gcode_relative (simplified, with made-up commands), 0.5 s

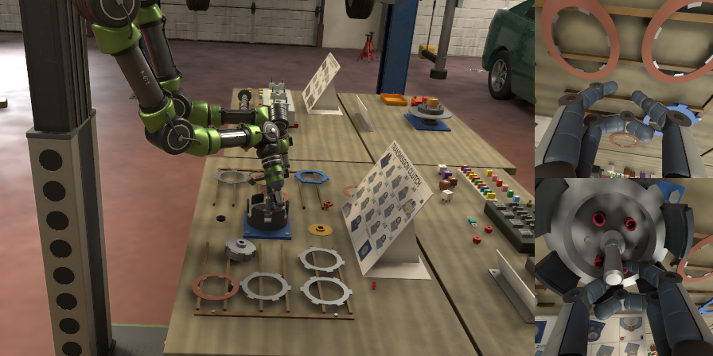R 515 59 883, 16 14 -98, -27 96 9, 0, tips 0 -12 145, 12 10 146, -12 -21 97. L 549 315 892, 18 -9 -98, 0 100 -9, 0, tips 0 19 146, 12 -17 147, -12 22 97. Base. Camera 419 -1490 1650, 3 92 -40, 100 -1 5

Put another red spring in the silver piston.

T1 G91 G1 X0.6 Y-0.2 Z-3.8
T2 G91 G1 X0.0 Y0.0 Z0.0 A0.0 B0.0 C0.0 S0.1
